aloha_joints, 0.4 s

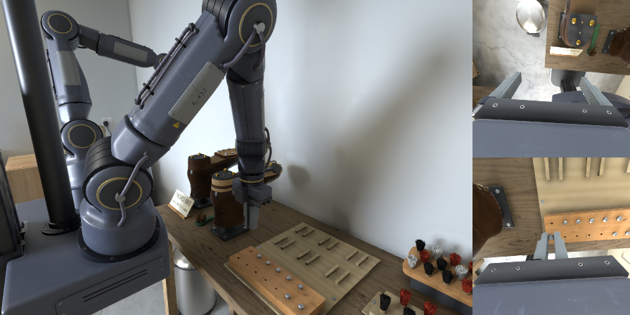R joints 15 31 15 122 -50 38 42, 377 -217 113, 1 0 -100, -1 -100 0, 10. L joints -6 1 -1 107 -21 75 11, 363 257 341, 0 0 -100, 0 -100 0, 110. Torso joints 581. Base. Camera -43 -671 473, 61 75 -27, 78 -63 0
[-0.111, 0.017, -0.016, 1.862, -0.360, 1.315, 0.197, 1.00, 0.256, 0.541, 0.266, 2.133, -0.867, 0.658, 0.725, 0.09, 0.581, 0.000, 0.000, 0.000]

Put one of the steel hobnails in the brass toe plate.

[-0.111, 0.020, -0.016, 1.859, -0.360, 1.315, 0.197, 1.00, 0.199, 0.439, 0.391, 1.952, -0.642, 0.946, 0.597, 0.00, 0.581, 0.000, 0.000, 0.000]
